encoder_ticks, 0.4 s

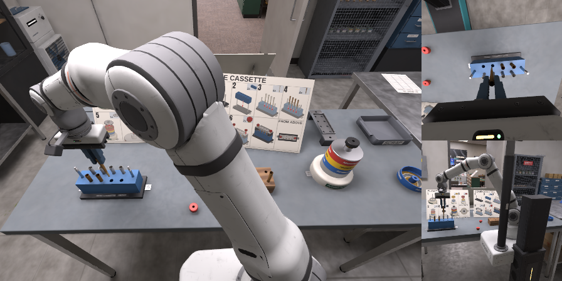R joints -54 28 89 0 63 56, 397 456 197, 0 -1 -100, 4 100 -1, 10. Torso joints 553. Base. Camera 3 146 684, 68 -4 -73, -6 -100 0
1438,2368,3065,2046,2761,2687,10,553,0,0,2048

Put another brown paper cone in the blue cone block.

1437,2381,3074,2047,2736,2687,8,553,0,0,2048
